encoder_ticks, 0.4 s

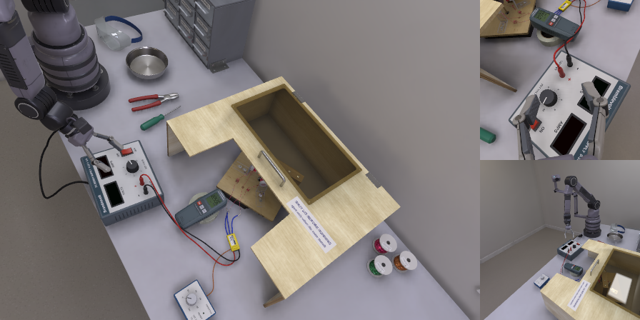R joints 22 43 130 112 43 8, 415 -33 167, 55 46 -70, 65 -76 1, 56. Camera 862 -101 868, -34 42 -84, 56 81 18
2299,2540,3531,3323,2537,2135,56

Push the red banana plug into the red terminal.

2299,2529,3532,3310,2520,2153,56
